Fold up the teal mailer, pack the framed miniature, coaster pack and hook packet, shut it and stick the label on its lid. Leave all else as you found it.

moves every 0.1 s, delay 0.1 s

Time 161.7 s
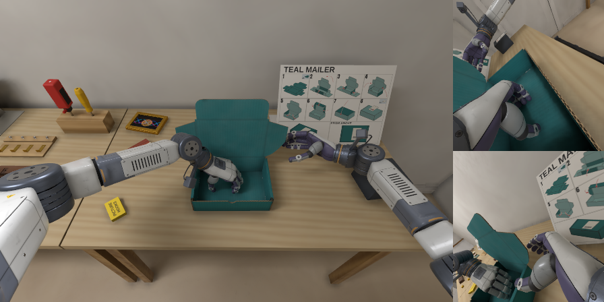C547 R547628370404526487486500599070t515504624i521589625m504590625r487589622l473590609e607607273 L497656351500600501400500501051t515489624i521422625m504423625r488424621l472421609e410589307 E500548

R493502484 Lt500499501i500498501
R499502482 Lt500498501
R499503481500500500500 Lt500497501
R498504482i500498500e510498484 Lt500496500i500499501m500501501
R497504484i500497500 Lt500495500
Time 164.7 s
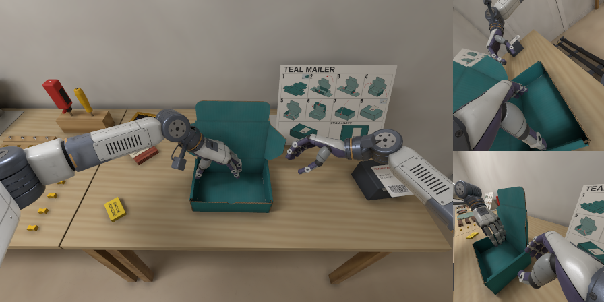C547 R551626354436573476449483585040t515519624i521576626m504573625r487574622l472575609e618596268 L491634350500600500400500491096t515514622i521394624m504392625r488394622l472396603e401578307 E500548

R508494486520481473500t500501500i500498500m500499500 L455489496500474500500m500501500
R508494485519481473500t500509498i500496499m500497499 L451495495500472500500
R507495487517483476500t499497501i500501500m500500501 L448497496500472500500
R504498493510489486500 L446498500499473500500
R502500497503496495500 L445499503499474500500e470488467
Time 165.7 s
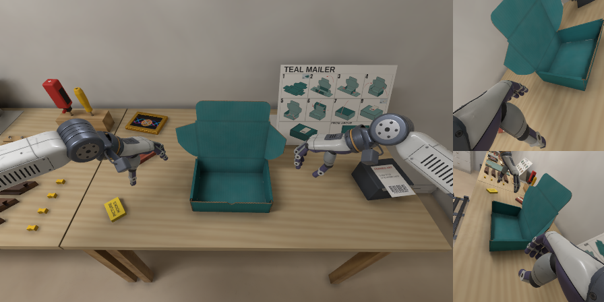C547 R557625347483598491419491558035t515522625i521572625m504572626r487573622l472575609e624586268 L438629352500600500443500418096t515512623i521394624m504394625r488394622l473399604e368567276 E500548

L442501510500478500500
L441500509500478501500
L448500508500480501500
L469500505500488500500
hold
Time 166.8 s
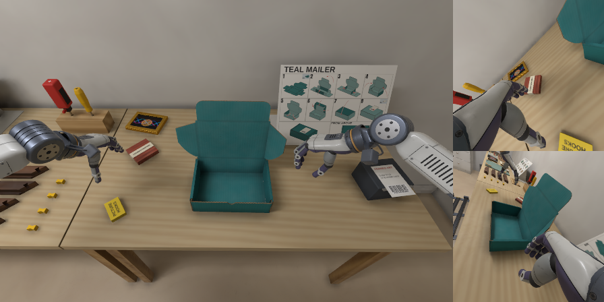C547 R557625347483598491419491558035t515522625i521572625m504572626r487573622l472575609e624586268 L410629357500600500478500402096t515512623i521394624m504394625r488394622l473398604e362563264 E500548

R500499498
hold
hold
L500500500
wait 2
Lt500506498i500506502m500487497r498486495l499511505
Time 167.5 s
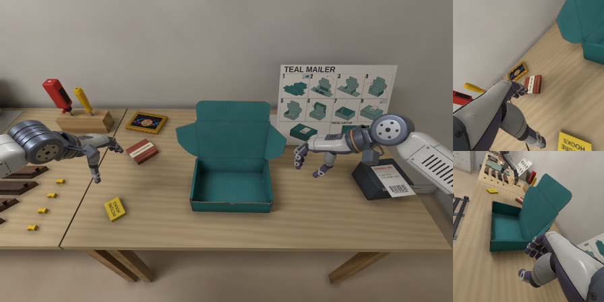C547 R557625347483598491419491558035t515522625i521572625m504572626r487573622l472575609e625585268 L410629356500600500478500402096t515512623i521394624m504394625r488394622l473398604e362563264 E500548

Li501514503l495510505
Li503515503m500489497r498488495l497513505
Li503515502m500494498l498513504
Li502515501m500495499l498513503
Li501515500m500497500l499513502
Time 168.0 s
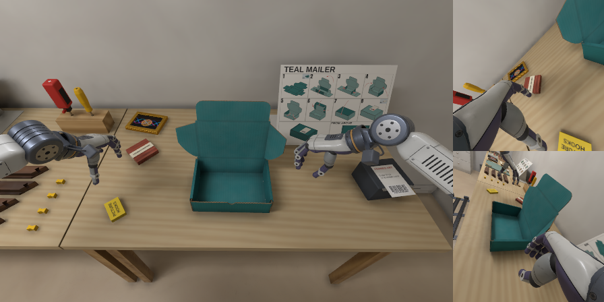C547 R557625347483598491419491558035t515522625i521572625m504572626r487573622l472575609e625585268 L410629356500600500478500402096t515518621i524413628m504379622r486378616l470418611e362563264 E500548

Li500515499l501513501
Li499514498l503512500
Li498514497l504512499
Li498514496l504512498
Li498513496l504512498
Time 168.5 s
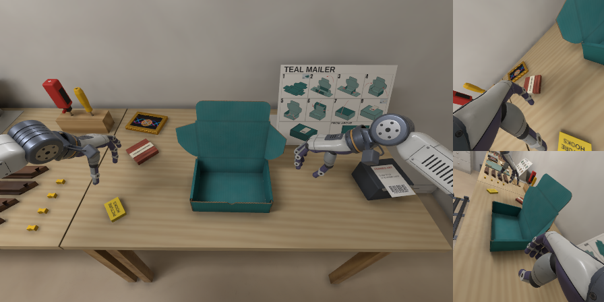C547 R557625347483598491419491558035t515522625i521572625m504572626r487573622l472575609e625585268 L410629356500600500478500402094t515518621i523440624m504376622r486378616l473441612e362563264 E500548

Li499513495l504511497
Li499513494l504511496
Li498512493l504511495 B500503497
Li498511493l504510495 B500510487
Li499508494l503508495 B500522473
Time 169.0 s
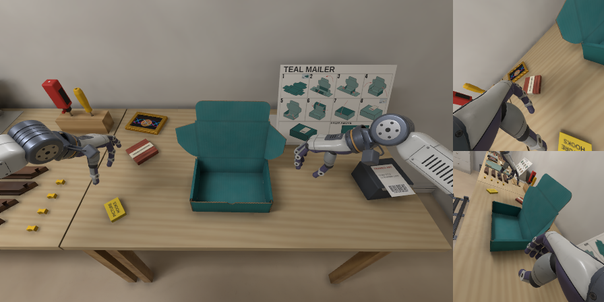C547 R557625347483598491419491558035t515522625i521572625m504572626r487573622l472575609e625585268 L409629356500600500478500402085t515518621i520459616m504376622r486378616l479457606e362563263 E500548

Li500505495l502505496 B500534459
L497501500500500500500i500503496l502503497 B499545446
Li500502496l501503497 B497553436
Li499502496l501503497 B494560428
Li499502496l501502497 B490564423
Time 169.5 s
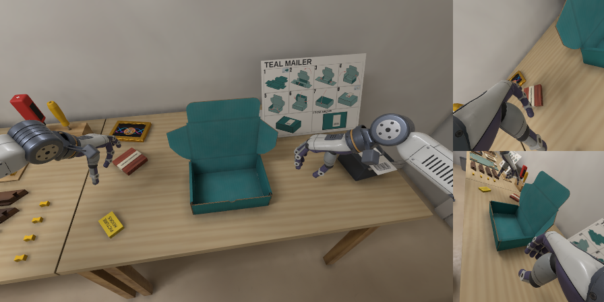C547 R557625347483598491419491558035t515522625i521572625m504572626r487573622l472575609e626585271 L409629356500600500478500402081t515518621i520467608m504376622r485378616l483465600e364563260 E500548

Li500502496l501502497 B486565422
Li500502496l500502497 B483564422
Li500501496l500502497 B481560425
Li500501496l500502497 B480553431
Li500501496l501502497 B480543442
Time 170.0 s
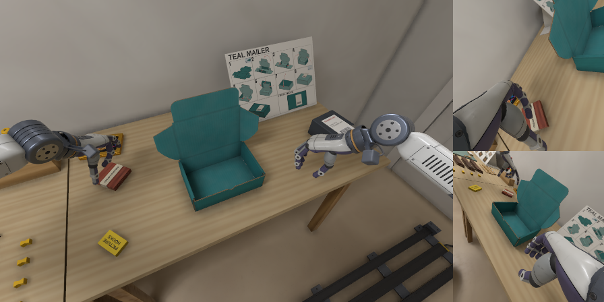C547 R557624347483598491419491558035t515522625i521572625m504572626r487573622l472575609e627585272 L410629357500600500478500402080t515518621i519469601m504376622r485378616l483469595e364563262 E500548

Li500501496l501501497 B482533454
Li500501496l500501497 B487523466
Li500500496l500501497 B493513481
Li500500496l500501497
Li500500496l500501496
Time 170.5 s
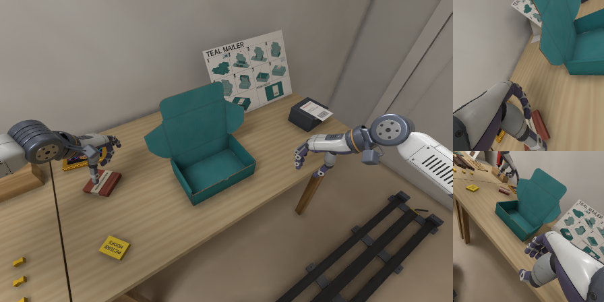C547 R557624347483598491419491558035t515522625i521572625m504572626r487573622l472575609e625585268 L410629357500600500478500402079t515518621i519471594m504376622r485378616l484471590e362563264 E500548

Li500500496
Li500500496l500501496
Li500500496l500501496
Li500500496l500501496
Li500500496l500500496
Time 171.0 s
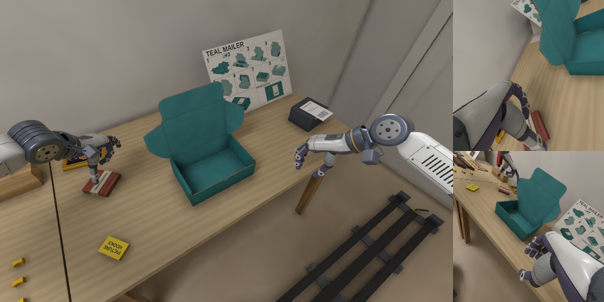C547 R557625347483598491419491558035t515522625i521572625m504572626r487573622l472575609e625585268 L409629356500600500478500402079t515518621i519470587m504376622r485378616l484473583e362563264 E500548

Li500499496l500500496
Li500499496l500500496
Li500499496l500500496
L498501501i500499497l500500496
L484504512500496499500i500499497l500500496
